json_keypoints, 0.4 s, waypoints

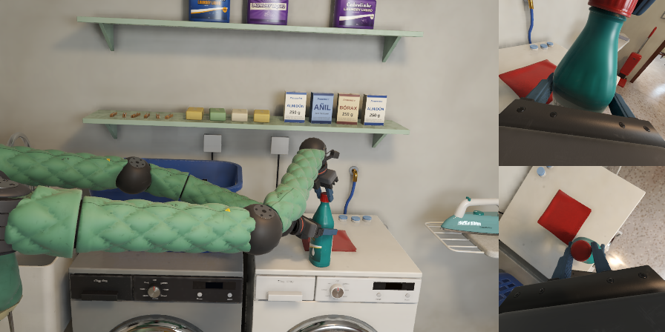R 1124 -314 257, 50 2 -87, 4 -100 0, 34. L 1136 -316 139, 94 -24 -24, -25 -97 0, 88. Camera -181 -1146 786, 71 65 -27, 68 -73 4
{"right": {"points": [1064.7, -316.2, 361.2, 1123.4, -286.6, 257.2, 1125.3, -340.9, 257.0]}, "left": {"points": [1023.6, -286.8, 168.3, 1122.9, -367.9, 138.9, 1149.7, -263.3, 139.0]}}

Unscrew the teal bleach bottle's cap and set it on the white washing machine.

{"right": {"points": [1069.0, -335.2, 361.0, 1117.0, -293.1, 256.9, 1132.6, -335.1, 256.8]}, "left": {"points": [1023.1, -287.5, 168.9, 1123.6, -363.8, 139.5, 1148.0, -269.1, 139.7]}}
